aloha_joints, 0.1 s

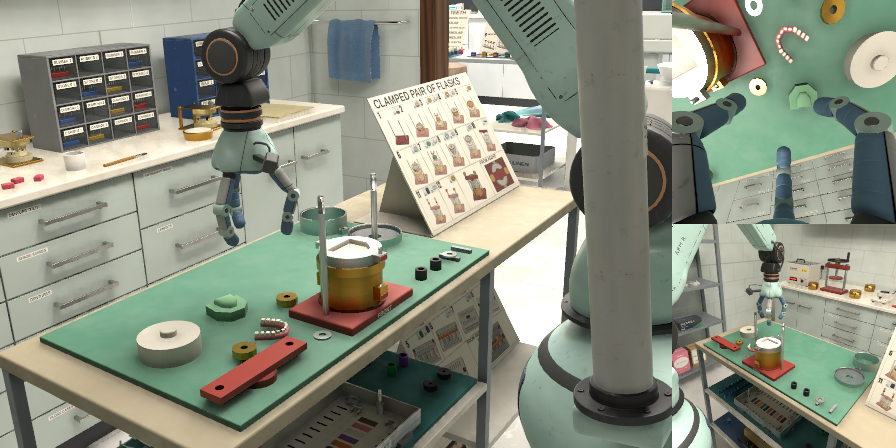R joints -12 23 98 -2 52 -23, 481 107 150, 0 0 -100, 80 60 0, 76, tips 0 -52 147, 37 21 147, -37 21 147. Torso joints 290. Base. Camera -246 839 499, 58 -75 -32, -80 -60 -4
[-0.217, 0.396, 1.716, -0.034, 0.912, -0.405, 0.53, 0.000, -0.052, 0.147, 0.037, 0.021, 0.147, -0.037, 0.021, 0.147, 0.290, 0.000, 0.000, 0.000]

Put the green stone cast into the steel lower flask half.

[-0.241, 0.510, 1.643, -0.032, 0.867, -0.511, 0.47, 0.000, -0.042, 0.147, 0.034, 0.020, 0.147, -0.034, 0.020, 0.147, 0.290, 0.000, 0.000, 0.000]
